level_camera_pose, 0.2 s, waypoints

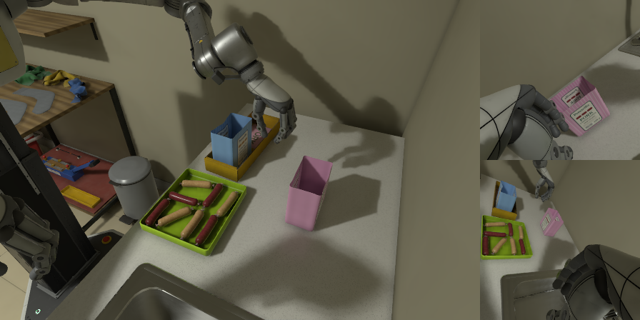R -292 335 202, 0 100 -1, 94 0 35, 31, tips 15 27 134, 25 74 136, 6 74 135, -11 75 132. L 75 421 603, 1 100 -2, -89 2 46, 21, tips 15 -32 134, 25 -69 136, 7 -69 135, -12 -70 132. Base. Camera 607, -1 64 77, 100 1 0
R427584301500600499594500535031t500500500i500500500m500500500r500500500 L519605401501600498411502546021t500500500i500500500m500500500r500500500 B500500500

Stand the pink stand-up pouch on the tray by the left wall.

R427584300500600500594500535031 L528606391501600499410501544022t500501500i500499501
